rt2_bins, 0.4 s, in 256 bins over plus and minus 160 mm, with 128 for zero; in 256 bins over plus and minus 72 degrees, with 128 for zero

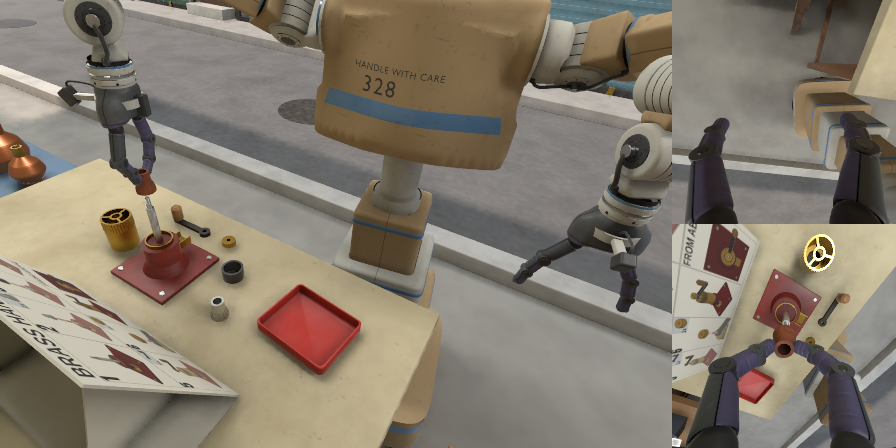R 423 -385 1029, 1 0 -100, -97 -26 -1, 17, tips 0 -17 145, 0 17 146. L 338 329 955, 0 0 -100, 0 -100 0, 126, tips 0 75 146, 0 -74 147. Base. Camera 842 93 1368, -76 -23 -61, -33 94 6

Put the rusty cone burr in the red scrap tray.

0 134 188 113 128 128 128 249 128 128 128 128 128 128 128 128 128 128 128 128 0 128 128 128 128 128 128 128 128 128
